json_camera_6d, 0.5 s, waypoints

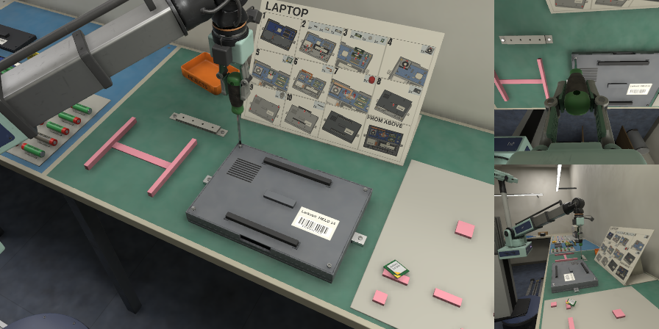R -24 -157 973, 6 67 74, 89 30 -34, 31. Base. Camera 820, -6 -67 -74
{"arm": {"position": [-0.024, -0.157, 0.973], "rotation": [0.451, -0.679, 0.580, 0.891, 0.301, -0.340], "gripper": 0.031}, "base": [0.000, 0.000, 0.000]}

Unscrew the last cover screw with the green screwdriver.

{"arm": {"position": [-0.022, -0.153, 0.980], "rotation": [-0.069, -0.736, 0.673, 0.996, -0.089, 0.005], "gripper": 0.022}, "base": [0.000, 0.000, 0.000]}
